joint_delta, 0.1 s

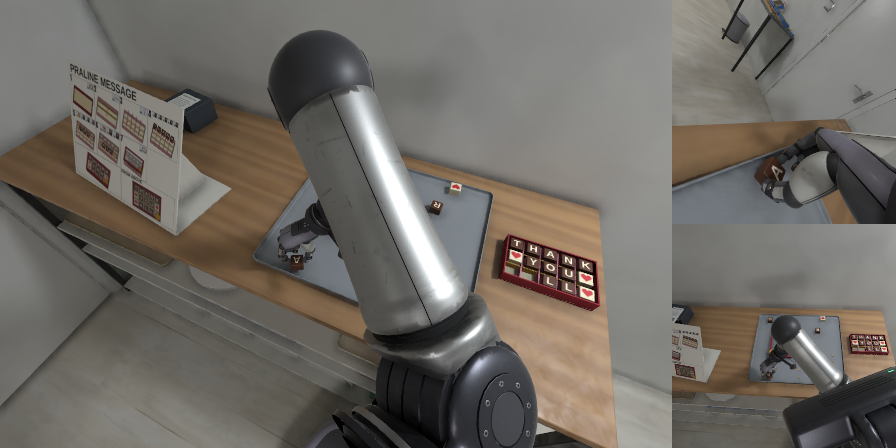R joints 129 13 -28 114 -91 51 24, 418 -258 843, 2 3 -100, 66 75 4, 14, tips 13 20 104, 12 57 105, 6 36 60, -9 34 53. Torso joints 760. Base. Head -46 52. Camera 104 -56 1426, 43 -44 -78, -72 -70 0

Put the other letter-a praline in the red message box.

R541479479520477511535486t500506499i501494499m500500498r500500498
